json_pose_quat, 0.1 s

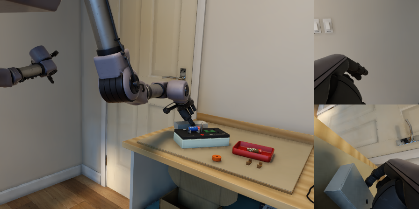R 567 -382 862, 34 -46 -82, 85 52 6, 28, tips 14 16 124, 23 75 126, 5 43 66, -12 40 58, -27 38 54. L 518 408 1005, 61 14 -78, -8 -97 -24, 96, tips 15 12 123, 26 -105 124, 5 -106 125, -16 -106 122, -40 -102 103. Base. Camera -479 -624 1151, 91 36 -20, 37 -93 5
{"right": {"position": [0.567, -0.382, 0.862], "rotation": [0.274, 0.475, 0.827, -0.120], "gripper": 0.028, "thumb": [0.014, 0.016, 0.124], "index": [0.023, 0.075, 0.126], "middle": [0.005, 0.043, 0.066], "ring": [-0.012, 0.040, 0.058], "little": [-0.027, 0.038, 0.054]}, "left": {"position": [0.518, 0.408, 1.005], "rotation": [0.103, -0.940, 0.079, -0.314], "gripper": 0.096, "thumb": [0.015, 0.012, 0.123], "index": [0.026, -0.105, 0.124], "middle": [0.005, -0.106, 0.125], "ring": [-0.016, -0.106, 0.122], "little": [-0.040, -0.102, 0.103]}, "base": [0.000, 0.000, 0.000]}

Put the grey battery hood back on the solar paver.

{"right": {"position": [0.534, -0.407, 0.901], "rotation": [0.274, 0.475, 0.828, -0.120], "gripper": 0.014, "thumb": [0.016, 0.030, 0.122], "index": [0.022, 0.060, 0.123], "middle": [0.005, 0.043, 0.064], "ring": [-0.011, 0.041, 0.056], "little": [-0.027, 0.039, 0.053]}, "left": {"position": [0.517, 0.407, 1.005]}}
